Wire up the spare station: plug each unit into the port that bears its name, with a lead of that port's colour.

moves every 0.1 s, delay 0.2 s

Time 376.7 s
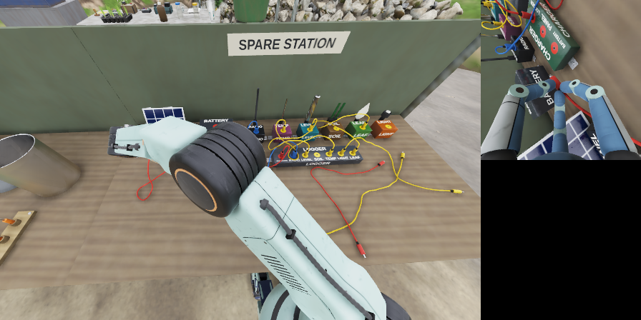C554 R462622347556570545422563498008t500482646i509502644m491502644e494546280 E497554

R514482496519510521500
R515484495518510522500
R516486495516511524500
R517488495514511525500
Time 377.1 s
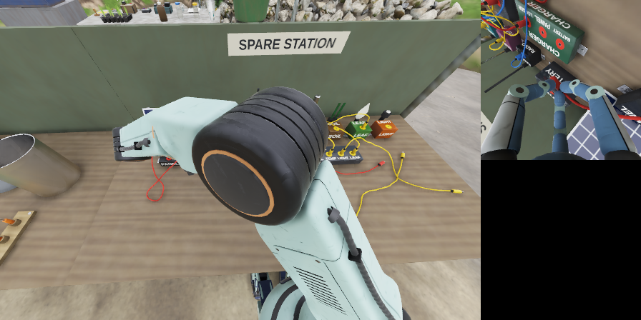C554 R467613346541570559409533525008t500482646i509502644m491503644e507530273 E497554

R518489496512511525500
R518491497511512526500
R519493497509513527500
R519495498507513527500
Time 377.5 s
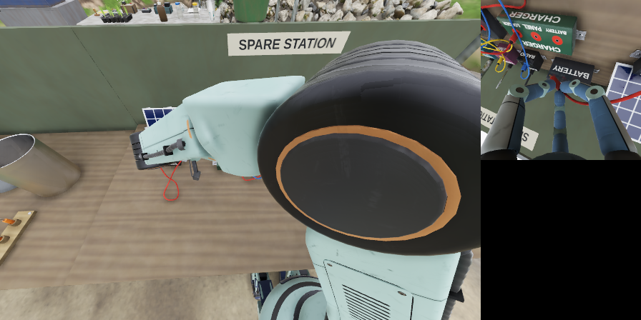C554 R474608344525569568410491543008t500482646i509502644m491503644e520518267 E497554

R520496499506514527500
R520498499505514527500
R519500500503515527500
R520502501502515527500
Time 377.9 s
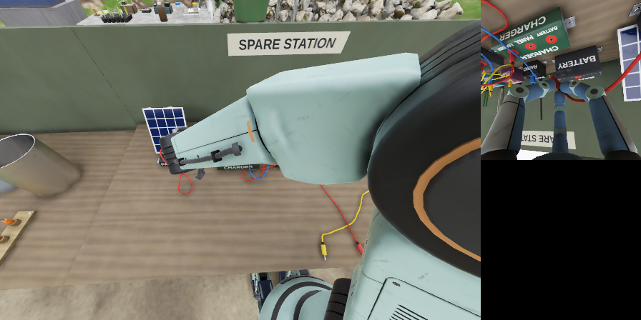C554 R482606343511569571432453556008t500482646i509502644m491503644e533512262 E497554

R522505502501516527500
R522508502499517525500
R522516503497516521500
R520524504497513516500
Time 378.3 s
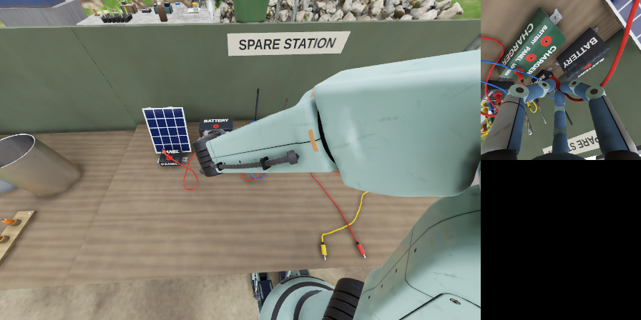C554 R491608343500570571471432567008t500482646i509502644m491503644e542508257 E497554

R515527505498507510500
R508525505
R503517503
R500508502
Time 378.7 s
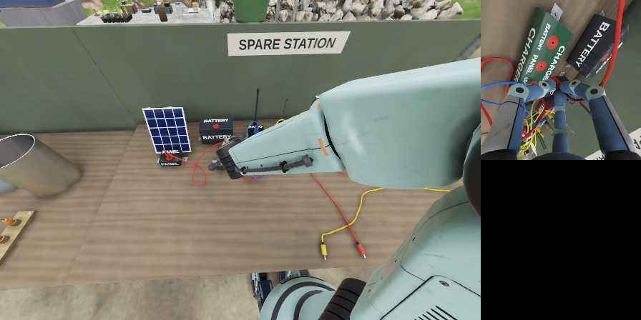C554 R498618345496572569495431572008t500482646i509502644m491503644e544509259 E497554

hold
hold
R500500500
hold
